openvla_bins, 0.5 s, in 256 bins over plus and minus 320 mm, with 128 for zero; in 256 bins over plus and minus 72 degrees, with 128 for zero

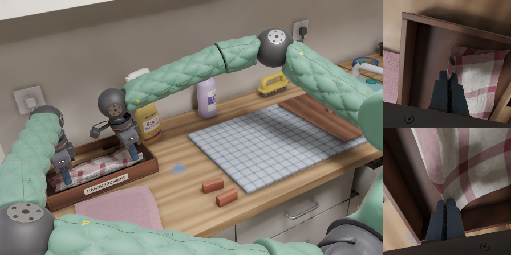R -184 91 1201, 20 77 60, -49 -45 75, 3. L -372 155 1119, 8 83 56, -49 -45 75, 3. Base. Camera 723, -7 -86 -51

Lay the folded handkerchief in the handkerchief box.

132 139 125 125 130 127 13 133 139 125 124 129 127 13 128 128 128
